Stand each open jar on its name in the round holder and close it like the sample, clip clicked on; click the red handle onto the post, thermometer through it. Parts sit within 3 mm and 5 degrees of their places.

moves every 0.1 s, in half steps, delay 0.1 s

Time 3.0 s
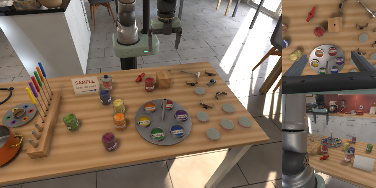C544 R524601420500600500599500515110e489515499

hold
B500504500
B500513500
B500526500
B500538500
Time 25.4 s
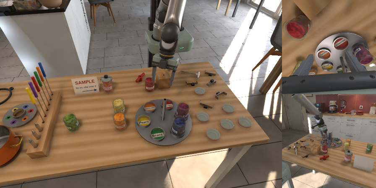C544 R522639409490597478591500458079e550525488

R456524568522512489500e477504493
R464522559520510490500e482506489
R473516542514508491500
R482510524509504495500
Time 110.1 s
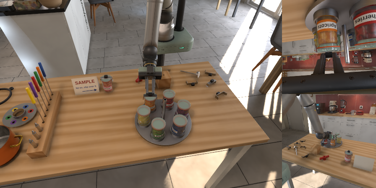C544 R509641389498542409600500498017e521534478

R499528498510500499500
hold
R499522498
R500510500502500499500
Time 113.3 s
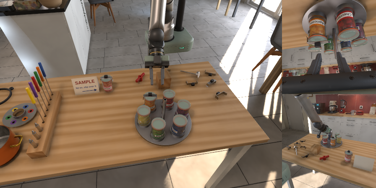C544 R519631396500567426600500500037e526522493

R574498548552496500500
R578500549555496502500
R580500549555494502500
R582504550554494500500
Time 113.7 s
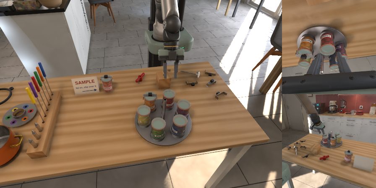C544 R535631407501591458600501503037e524519500

R577512547554496500500
R572522545555496502500
R567538540555494502500
R562550537553494502500
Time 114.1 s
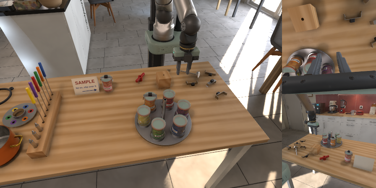C544 R552634417500600498600500507037e525524491

R557560535554496504500
R554564533554496504500
R550566533552496505500
R550566533550496505500
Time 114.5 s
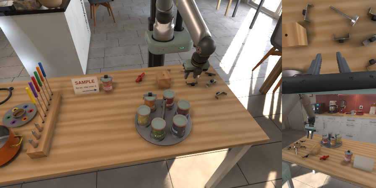C544 R564647425496592538599500510037e529539471

R544558528544496505500
R537548524537496503500
R526534517526498502500
R516522510515498502500
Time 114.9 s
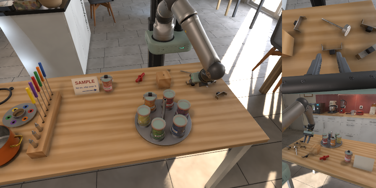C544 R573659431491576565599500513037e538560456

R508510506509500501500
R503504503
R502502499
hold
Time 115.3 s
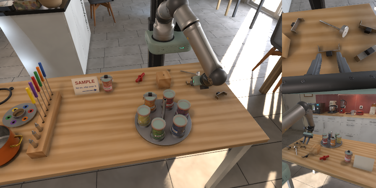C544 R575661432490572569599500513037e540566453

R500500500
hold
R498502501
R499510504e491506497
R499520511e491508497
R498530513
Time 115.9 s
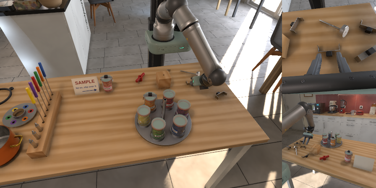C544 R575662433491572569599500513037e539566453

R496532516
R497522511
R499510504
hold
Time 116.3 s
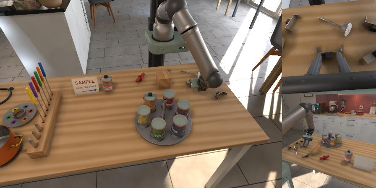C544 R574668435491572569599500513037e539568452

hold
R500500500500500500471
hold
hold
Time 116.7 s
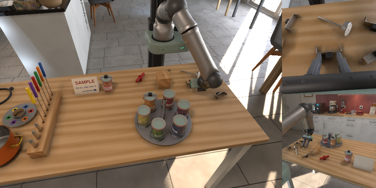C544 R574668435491572569599500513022e539569452

hold
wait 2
R499486496497500499500
R493472492496498499500
R483456478487492498500
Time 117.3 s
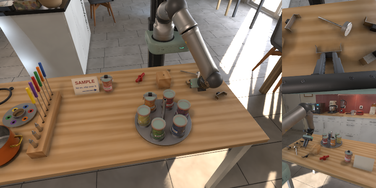C544 R574667435491572568599500513017e539568452

R474444464478488496500
R466434452471484494500
R462430445466480492500
R458426440464478490500
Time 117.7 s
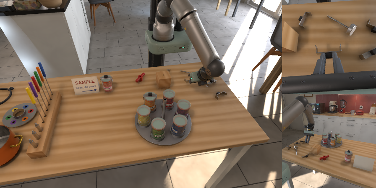C544 R569655428488582555598500522017e536556458

R456426438461478489500
R457428434460478487500e459444550
R456434432462478485500e457456545
R457448423463478482500
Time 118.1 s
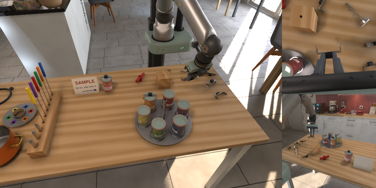C544 R559639414489596527592500538017e529541469

R463462415465478482500
R467478408464480480500
R468490403464480478500
R465496400466478477500
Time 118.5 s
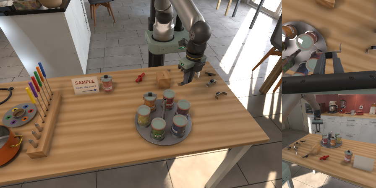C544 R551630395501600499585500553017e520538474

R462500403468478477500
R455502409468480472500
R443502417470480472500e410566488
R433502425470478472500
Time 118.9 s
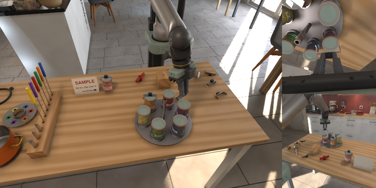C544 R542629374521595477575500567017e507547471

R427502433472478471500
R424504438473480468500
R424510444475482468500
R438518456479484473500
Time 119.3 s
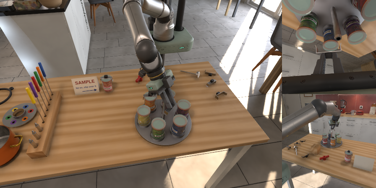C544 R527629359546581464562500578017e489566468

R459522469483486478500
R475520480488490483500
R486518490495494489500
R497510497496496495500
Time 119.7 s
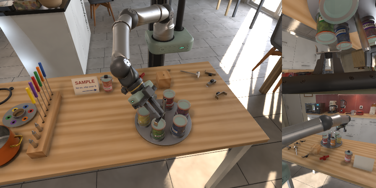C544 R516633351563567460554500584017e483585465

R500506500
R498502501499500498500
hold
hold
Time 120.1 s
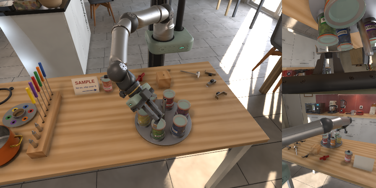C544 R515635351565564460552500585017e483588464

hold
R500504500499500498500
R500512500499500496500
R500524500
R500528500
